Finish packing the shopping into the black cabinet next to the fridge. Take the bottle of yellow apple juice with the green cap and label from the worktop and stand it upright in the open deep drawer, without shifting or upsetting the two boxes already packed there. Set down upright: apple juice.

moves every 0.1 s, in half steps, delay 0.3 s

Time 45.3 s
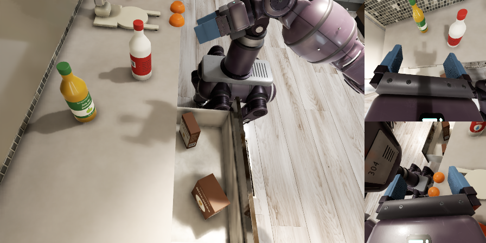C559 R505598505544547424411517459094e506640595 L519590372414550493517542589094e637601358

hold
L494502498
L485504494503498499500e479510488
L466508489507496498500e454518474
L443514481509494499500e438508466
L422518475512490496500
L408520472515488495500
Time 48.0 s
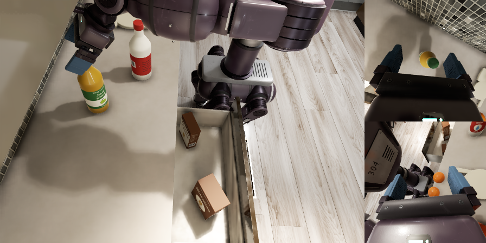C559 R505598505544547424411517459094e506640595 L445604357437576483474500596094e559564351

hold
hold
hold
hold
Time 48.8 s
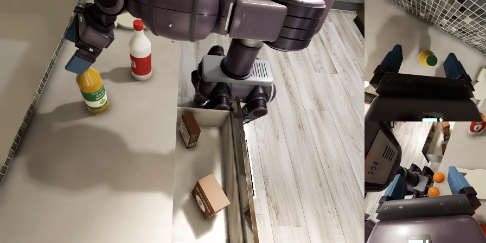C559 R505598505544547424411517458094e506640595 L445604357437576483474500597094e559564351

L490518526502498494500
L490536528501496492500
L489550519
L492554510501498496464
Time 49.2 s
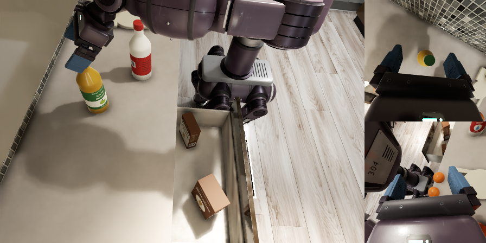C559 R505598505544547424411517458094e506640595 L443606361439578483473500596094e557563352

L496548500
L496538499
L498526499
L500518500
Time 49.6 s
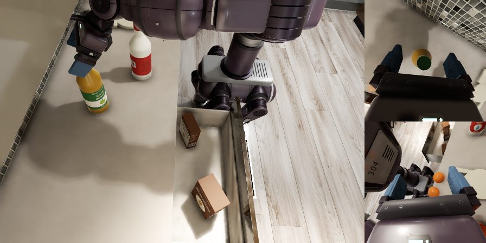C559 R505598505544547424411517458094e506640595 L442615363442579483472500596094e552562354

hold
hold
hold
L500500500500500500460
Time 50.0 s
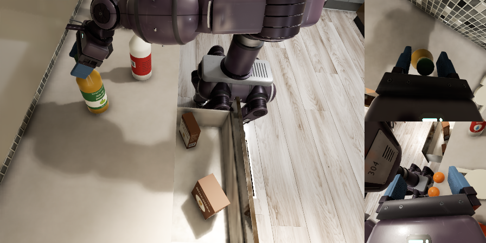C559 R505598505544547424411517459094e506640595 L442619362442579483472500596058e551562354

L500500500500500500460
L500500500500500500460
hold
L500500500500500500460
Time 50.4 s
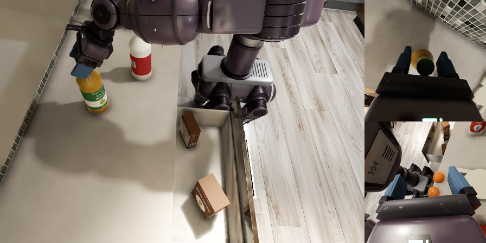C559 R505598505544547424411517458094e506640595 L442619363442579483472500596054e551562354

L500500500500500500468
hold
hold
hold
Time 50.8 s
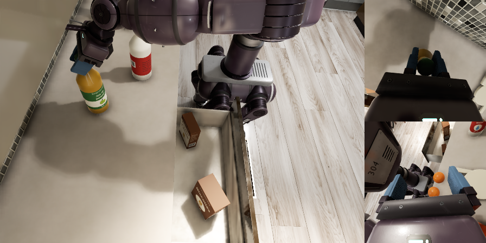C559 R505598505544547424411517458094e506640595 L442619362442579483472500596031e551562354

hold
L499492502
L500482500
L504460500
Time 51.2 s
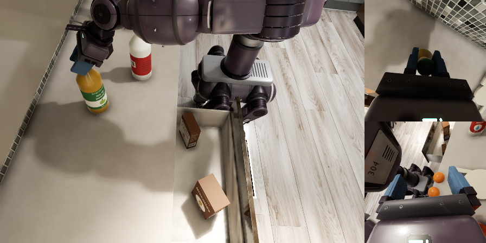C559 R505598505544547424411517458094e506640595 L442619362442579483472500596030e551562354

L511440500
L522432499499500502500
L527444495
L526464493
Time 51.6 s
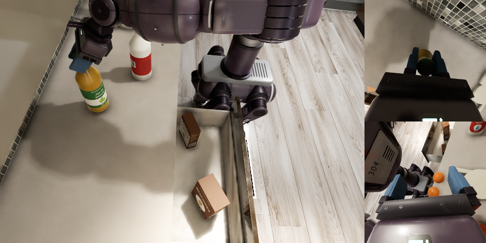C559 R505597505544547424411517458094e506640595 L443611362442580483472500596030e553562354

L521478495
hold
hold
hold
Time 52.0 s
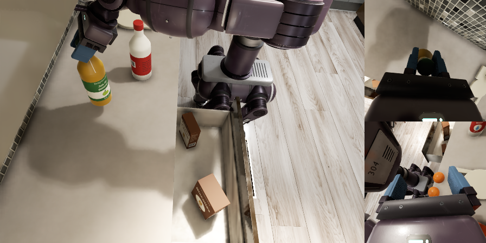C559 R505598505544547424411517459094e506640595 L448605361442579483472500596030e559564351

hold
hold
L513496499
L527496495500498500500
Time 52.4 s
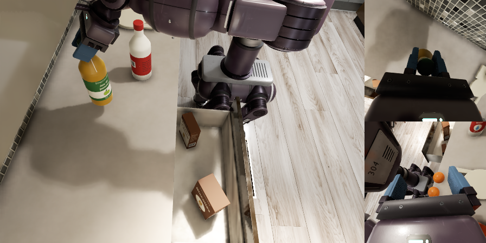C559 R505598505544547424411517458094e506640595 L448605361442579483472500596030e559564351

L551498489500496500500
L568494484500494500500
L589494479500492500500e580544474
L602488478500492500500
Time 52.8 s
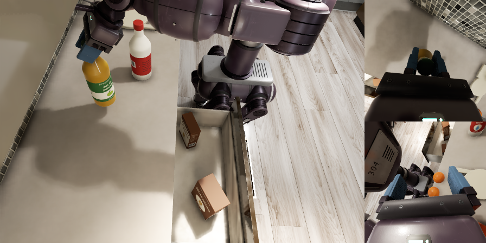C559 R505598505544547424411517458094e506640595 L452605360442579482470500595030e564567349

L614486474500490500500
L616480475501490503500
L617482473501488503500
L617484473500488500500e597558502
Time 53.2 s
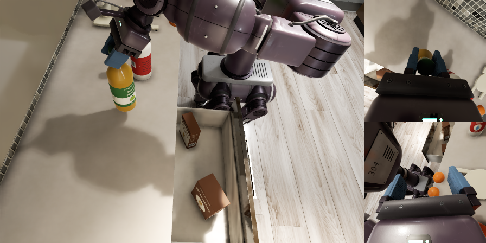C559 R505598505544547424411517458094e506640595 L475603355444580478464501593030e581577344

L616486475500488500500e601552510
L618492475500488500500e603550517
L618502475499486502500e602554525
L616516475499486502500e607558533
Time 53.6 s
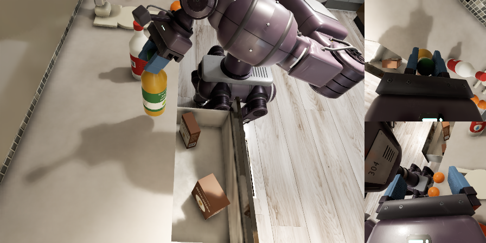C559 R505598505544547424411517458094e506640595 L495601350445580474457501590030e601589344

L609536476502486501500e606558541
L599556479503488499500e597556549
L583576482501490498500e589556552
L568590484500492500500e578556554
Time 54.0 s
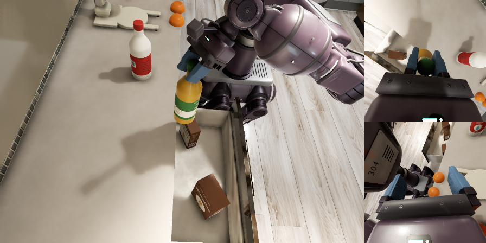C559 R505598505544547424411517458094e506640595 L518605345447579469449500586030e622601350

L551602489501494498500e562554551
L541608494503494499500e548552550
L529610496e537552545
L522610498503498499500e530550541
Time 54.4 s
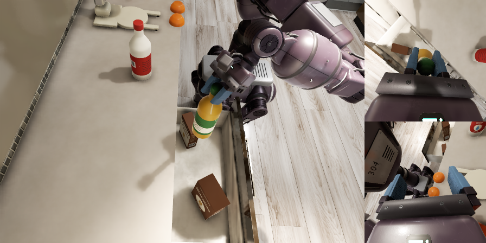C559 R505598505544547424411517458094e506640595 L533626342449579465444501583030e638613361

L518612498501498498500e518550537
L513614499e509548533
L506614500e505550532
L504612501
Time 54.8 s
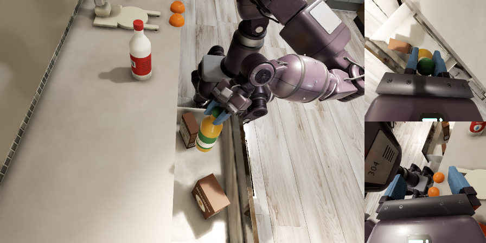C559 R505598505544547424411517458094e506640595 L537650341450578463442501581030e644624370

L504612501
L504612501
L502614501503500497500e488550526
L502614501e486548527
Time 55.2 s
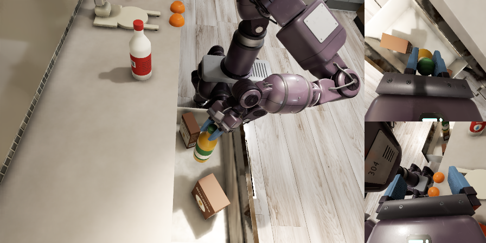C559 R505598505544547424411517459094e506640595 L537671341450578464442500581030e645637378

L503612499e484546526
L502608501e483548530
L504598501e481540523
L504586501e481532516
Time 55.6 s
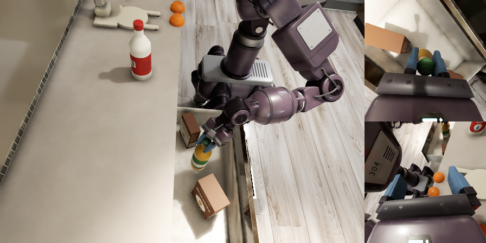C559 R505598505544547424411517459094e506640595 L537698341450579464442500582030e642648385

L500564500e483524511
L502546501e486518508
L506530500e490510503
L502518501e495506502
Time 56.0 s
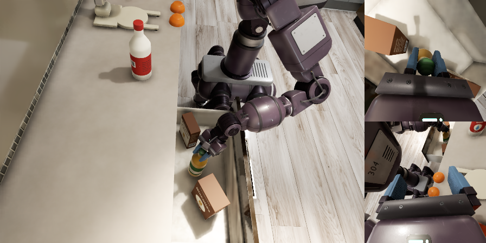C559 R505598505544547424411517459094e506640595 L537715341450579465442500582030e638656389

Le498506506
L502514501
hold
hold
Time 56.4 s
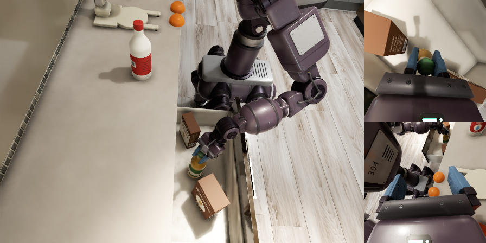C559 R505598505544547424411517458094e506640595 L538717341450579465442500582030e637657390

hold
L502506501
L503504499501498498526e501498498
Le498496493
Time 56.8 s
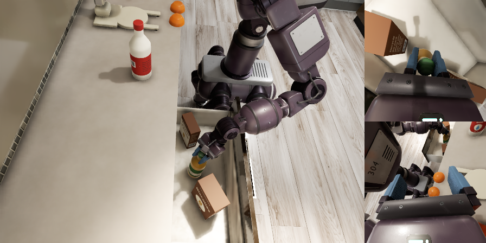C559 R505598505544547424411517458094e506640595 L538717341450579465442500582030e637657390

hold
hold
hold
hold
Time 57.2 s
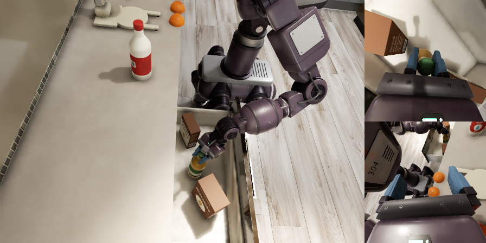C559 R505598505544547424411517458094e506640595 L538717341450579464442500581030e638657389

hold
hold
L500498500
L500488500
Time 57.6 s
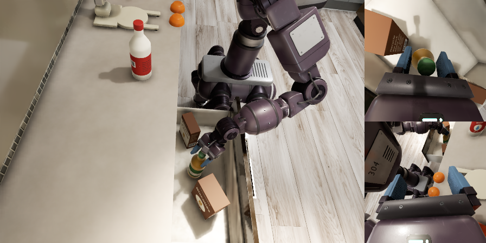C559 R505598505544547424411517458094e506640595 L538717341451579464442500581056e637657389

L502476501
L505456504
L511436506500500500538
L515414510
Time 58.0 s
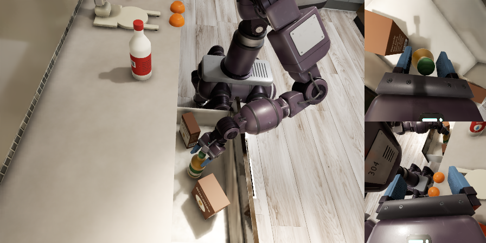C559 R505598505544547424411517458094e506640595 L538715341451579465442500581056e638656389

L520402516
L523400519e540446489
L525408520e540442491
L523426517e534450495
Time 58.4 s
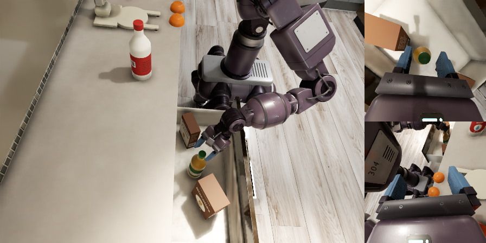C559 R505598505544547424411517458094e506640595 L541699343451579464441500581058e644649388

L520442514e526466503
L513460511e518476502
L508474507
L506490502
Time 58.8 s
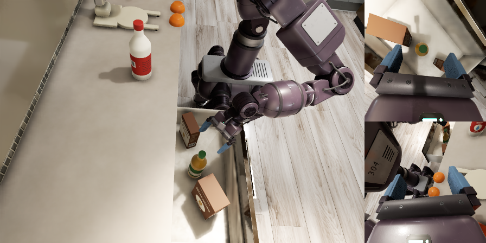C559 R505598505544547424411517458094e506640595 L546682347451579464441500581094e651639387

hold
L500500500
hold
hold
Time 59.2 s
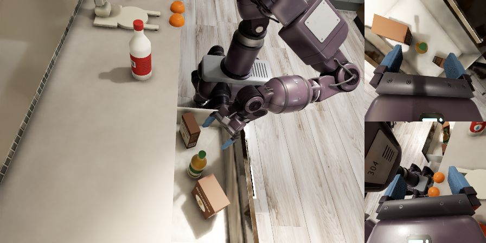C559 R505598505544547424411517458094e506640595 L547679347451579464441500581094e653637387

hold
hold
hold
hold
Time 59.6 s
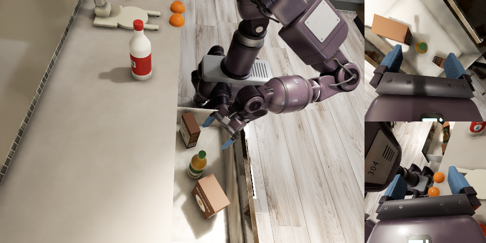C559 R505598505544547424411517458094e506640595 L547679347451579464441500581094e653637387

hold
hold
hold
hold
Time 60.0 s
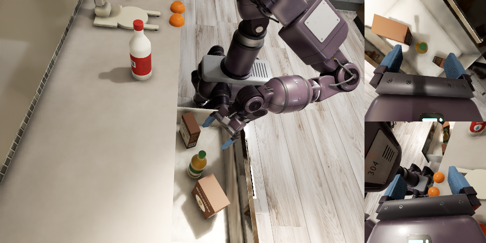C559 R505598505544547424411517458094e506640595 L547679347451579464441500581094e653637387

hold
hold
hold
hold
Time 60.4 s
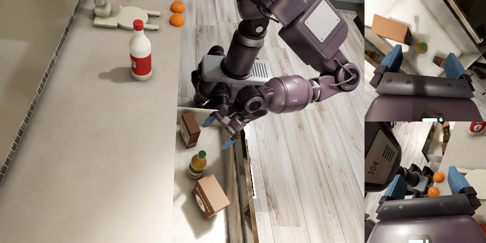C559 R505598505544547424411517458094e506640595 L547679347451579464441500581094e653637387

hold
hold
hold
hold
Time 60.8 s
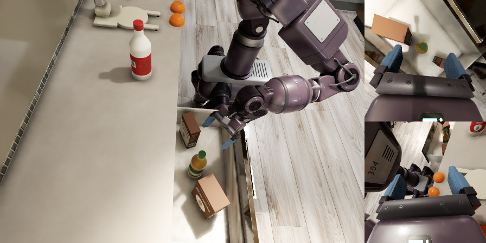C559 R505598505544547424411517459094e506640595 L547679347451579464441500581094e653637387

done
